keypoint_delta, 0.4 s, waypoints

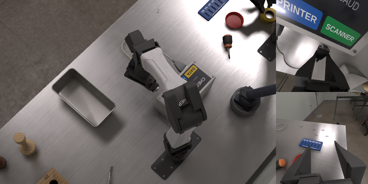R 430 1443 977, -83 40 39, 37 -13 92, 75. L 76 1492 592, -6 100 4, -49 1 -87, 30. Camera 1558, 2 93 35, 100 -2 0

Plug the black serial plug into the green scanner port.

R500500500 L505500493506499503495500487
